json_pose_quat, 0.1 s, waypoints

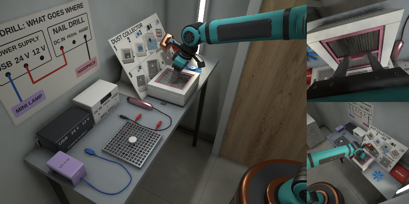R 666 -272 86, 31 -8 -95, 26 97 0, 56. Camera 564 585 621, 18 -76 -63, -97 -23 -1
{"arm": {"position": [0.666, -0.272, 0.086], "rotation": [0.159, 0.130, 0.978, -0.021], "gripper": 0.056}}

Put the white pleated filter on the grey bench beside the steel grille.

{"arm": {"position": [0.667, -0.272, 0.086], "gripper": 0.002}}
